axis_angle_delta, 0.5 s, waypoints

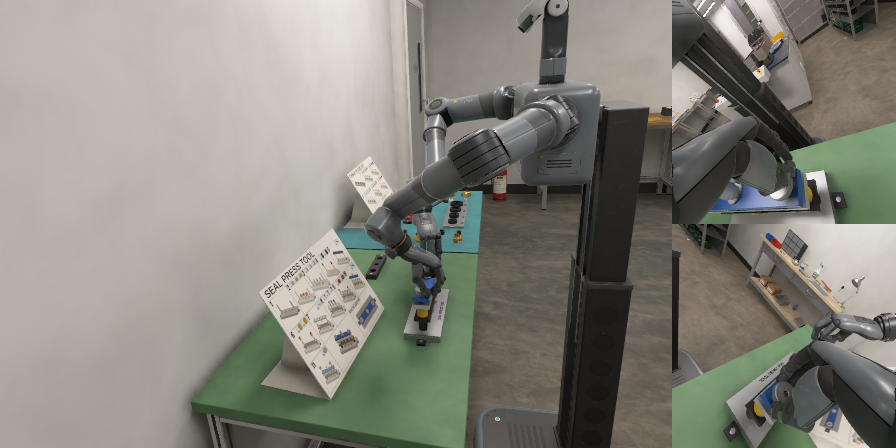R 363 46 148, 0 -1 -100, -29 96 -1, 26, tips 17 27 123, 25 68 124, 6 71 124, -14 43 57. L 361 269 146, -2 0 -100, 94 34 -2, 0, tips 25 -46 119, 25 -63 125, 6 -63 124, -13 -41 65. Base. Camera 263 1330 721, 28 -90 -33, -96 -27 -10

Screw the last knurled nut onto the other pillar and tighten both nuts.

right position: 0.3 -0.1 0.0; rotation: -0.01 0.44 0.90 0.3; gripper: 1.2; thumb: 0.1 2.6 -0.9; index: -0.1 -1.5 -0.4; middle: 0.0 -1.3 -0.4; ring: 0.0 0.0 0.0
left position: 0.3 -0.2 0.0; gripper: 3.2; thumb: -1.6 3.2 0.5; index: 0.0 0.0 0.0; middle: 0.0 0.0 0.0; ring: 0.0 0.0 0.1
base: 0.0 0.0 0.0
